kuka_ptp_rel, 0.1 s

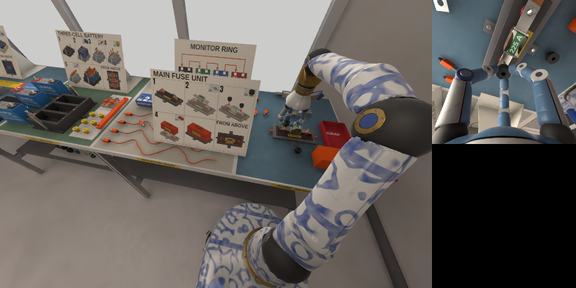R joints 30 28 37 80 -17 77 -168, 551 -46 80, 0 -1 -100, -100 9 0, 22, tips 0 -20 146, 15 9 146, -16 10 147. Torso joints 374. Base. Camera 14 166 541, 60 13 -79, 21 -98 0

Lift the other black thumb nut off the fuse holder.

PTP_REL {A1 -0.83, A2 -1.61, A3 -1.77, A4 0.92, A5 1.56, A6 0.09, A7 9.33}
GRIP(6.6)
